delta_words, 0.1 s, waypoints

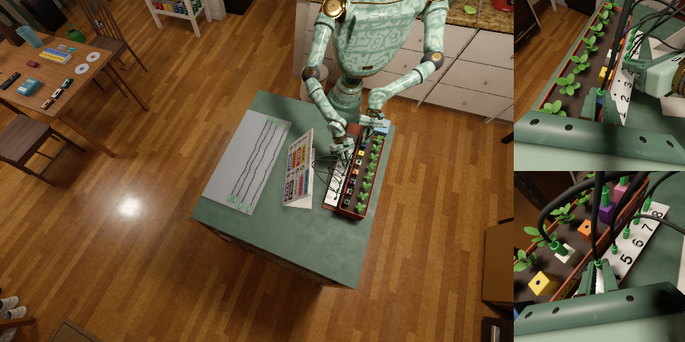R 361 1133 552, 29 70 -65, -92 1 -39, 12. L 461 1083 655, -16 70 -69, -97 0 23, 13. Base. Camera 2093, -8 90 42, 100 9 0

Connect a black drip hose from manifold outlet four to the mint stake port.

R down 1 near 1 ccw 1 close 12 L down 11 tipaway 1 cw 1 close 12 B500500501
